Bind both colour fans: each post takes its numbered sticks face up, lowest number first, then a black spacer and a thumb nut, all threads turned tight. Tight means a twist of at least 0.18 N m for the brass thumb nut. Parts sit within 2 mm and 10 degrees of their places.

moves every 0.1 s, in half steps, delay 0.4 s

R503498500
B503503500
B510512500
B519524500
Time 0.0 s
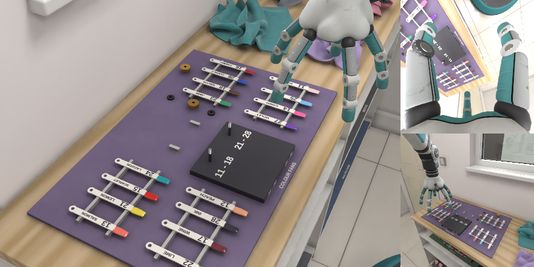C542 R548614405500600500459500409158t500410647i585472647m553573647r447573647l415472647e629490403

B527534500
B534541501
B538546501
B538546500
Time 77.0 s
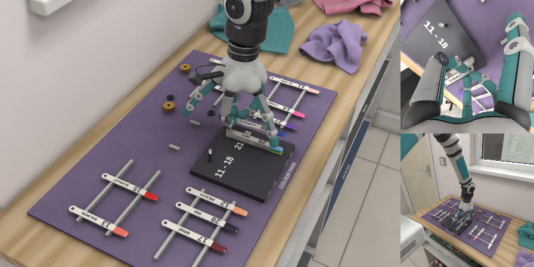C542 R517665439495599490547512587011t500487633i597469641m507510633r492512632l402469640e565515418

R501508502498500504500
R503508500
R503506500
hold
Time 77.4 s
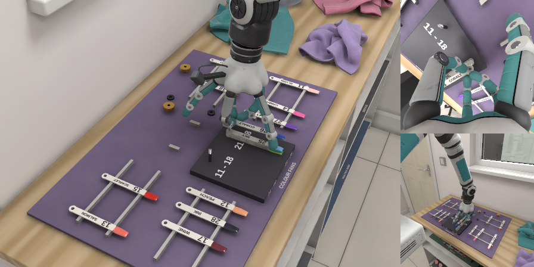C542 R517667439490599487547516587011t500487633i597469641m507510633r492511631l402469640e565516419

hold
R502500499
hold
hold
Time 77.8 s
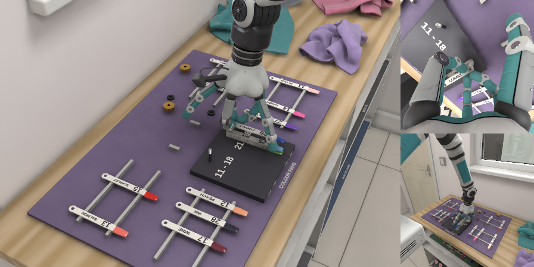C542 R517669439489598486546517587011t500487633i597469641m507510633r492511631l402469640e565517421

hold
R503508500
R503518500
R501518502
R501510502
hold
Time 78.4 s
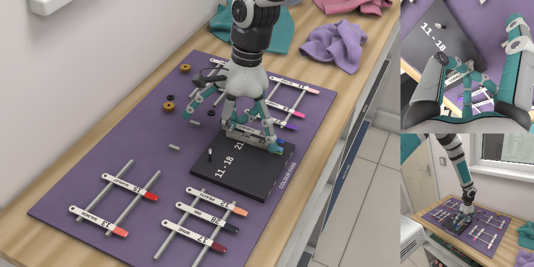C542 R517669439489598486546517587011t500487633i597469641m507510633r492511631l402469640e565517420

R502500499
hold
hold
Rt500503498m501499500r500498499
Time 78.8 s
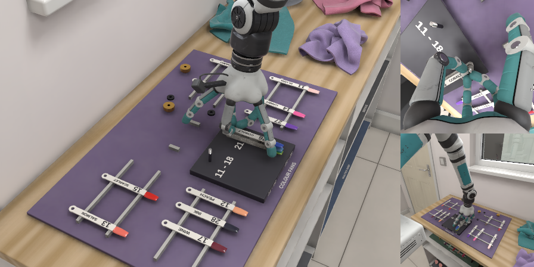C542 R517672439489598486546517587011t500487633i597469641m507510632r492511631l402469640e563520422

Rt500501499r500499500
Rt500499500m500501500r500501500
Rm501501500r499501500
Rt500498500
Rm501501500r499501500
Rt500496500i503499498m503503500r498503500l497499498
Rt500496500i509497495m503504500r497504501l491497494
